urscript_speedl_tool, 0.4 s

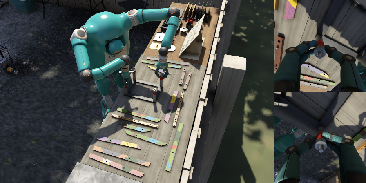R -122 1304 1459, -3 100 -1, 28 0 -96, 13, tips 0 -16 145, 12 13 146, -12 15 146. L 163 1301 1542, -3 100 -4, -100 -3 -7, 14, tips 0 17 145, 12 -15 146, -12 -15 145. Base. Camera 2134, -2 69 73, 100 2 0

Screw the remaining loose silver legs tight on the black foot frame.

speedl(in_tool([0.000, 0.000, 0.000, 0.00, 0.00, 0.00]), a=5) # right
rq_move(255) # right
set_thumb([0.000, 0.000, 0.000]) # right
set_index([0.000, 0.000, 0.000]) # right
set_middle([0.000, 0.000, 0.000]) # right
speedl(in_tool([0.000, -0.001, 0.001, 0.00, -0.01, 1.51]), a=5) # left
rq_move(254) # left
set_thumb([0.000, -0.011, -0.008]) # left
set_index([0.000, 0.009, -0.005]) # left
set_middle([0.000, 0.012, -0.006]) # left
set_base([0.000, 0.000, 0.000])
